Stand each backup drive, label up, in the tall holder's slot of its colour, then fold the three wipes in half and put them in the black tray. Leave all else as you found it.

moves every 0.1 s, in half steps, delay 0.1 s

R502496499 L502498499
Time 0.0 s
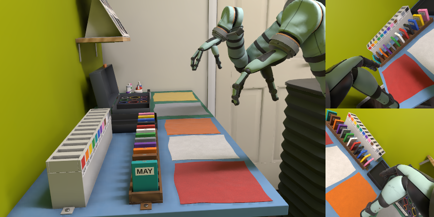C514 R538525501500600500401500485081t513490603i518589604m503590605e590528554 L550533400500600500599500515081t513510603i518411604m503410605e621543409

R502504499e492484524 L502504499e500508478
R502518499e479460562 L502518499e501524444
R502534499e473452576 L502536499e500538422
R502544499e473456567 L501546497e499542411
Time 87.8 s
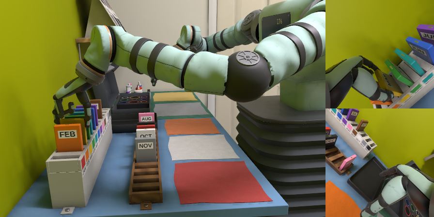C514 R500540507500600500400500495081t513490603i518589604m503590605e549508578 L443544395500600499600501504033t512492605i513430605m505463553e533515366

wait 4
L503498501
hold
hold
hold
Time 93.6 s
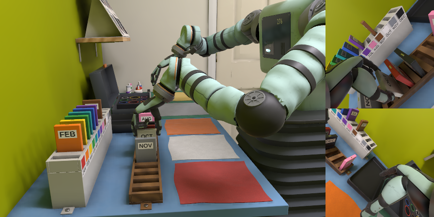C514 R500540507500600500400500495081t513490603i518589604m503590605e549508578 L483564433500600500600500504036t512495605i513429605m505464562e543534370

L504498498t501493500i501507500m500500499
Lt501485499i501515498m500500498
Lt501479498i502521497m500500497
hold
Lt501478497i502522496m500500497
hold
Lm500500497
L502496499
L502490499
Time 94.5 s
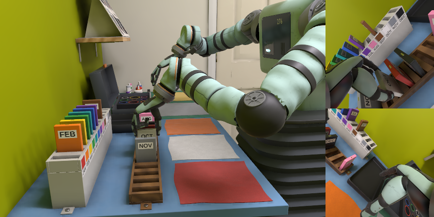C514 R500540507500600500400500495081t513490603i518589604m503590605e549508578 L483564433500600500600500504033t513493605i513430605m505464557e543534370

L502484499m500500497
L502472499
L502462499
L502450499
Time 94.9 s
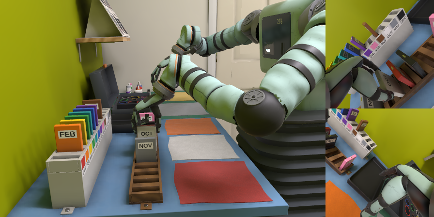C514 R500540507500600500400500495081t513490603i518589604m503590605e549508578 L483561433500600500600500504033t513493605i513430605m505464554e542533370

L502438499m500499499
L502426499
L501422502
L493422512
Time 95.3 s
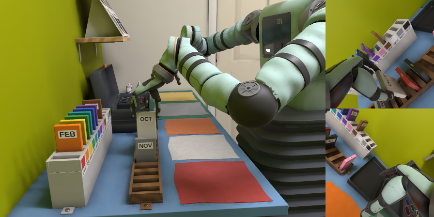C514 R500540507500600500400500495081t513490603i518589604m503590605e549508578 L483548433500600500600500504034t513493605i513430605m505463553e538528370

L484430526499500503500
L470452544500500504500
L457474559501500506500
L454486565499500507500
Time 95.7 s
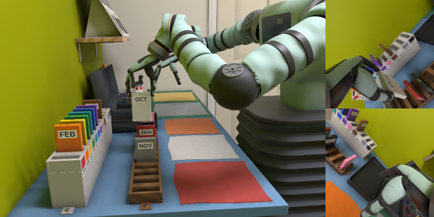C514 R500540507500600500400500495081t513490603i518589604m503590605e549508578 L479535439498600500600502504034t513493605i513430605m505463553e531521377

L452488566499500507500
L449490560500500509500
L447490555502500508500
L438494537502500508500
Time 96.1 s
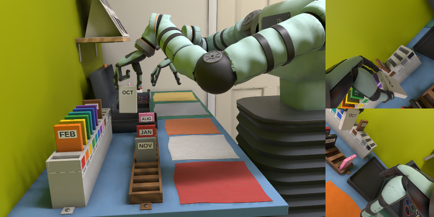C514 R500540508500600500400500495081t513490603i518589604m503590605e549508578 L467533453494600498600506505034t513493605i513431605m505463553e525515392

L430500516502500508500
L433504504501502506500
L438504497
L450502493
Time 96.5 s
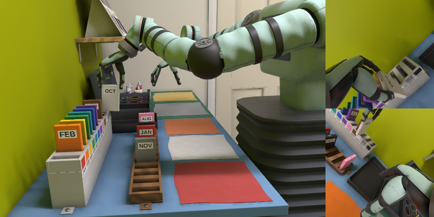C514 R500540508500600500400500495081t513490603i518589604m503590605e549508578 L452533459491600499599509505034t513493605i513431605m505463553e522509401

L463500493
L476500496
L485498496
L494498496
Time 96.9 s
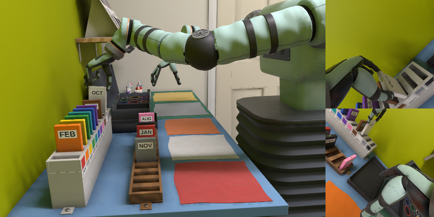C514 R500540508500600500400500495081t513490603i518589604m503590605e549508578 L443534459490600499599510504034t513493605i513431605m505463553e521504406

hold
hold
hold
hold
